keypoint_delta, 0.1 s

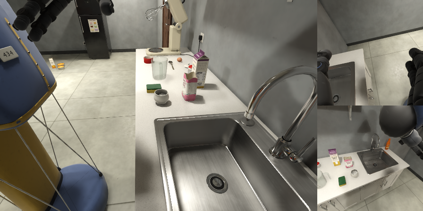R -189 33 361, 7 51 -86, -97 22 6, 152, tips 0 -92 177, 15 90 178, -15 90 178. Camera 1413, 0 57 82, 100 0 0

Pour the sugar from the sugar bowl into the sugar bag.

Rt500501500i500499500m500499500
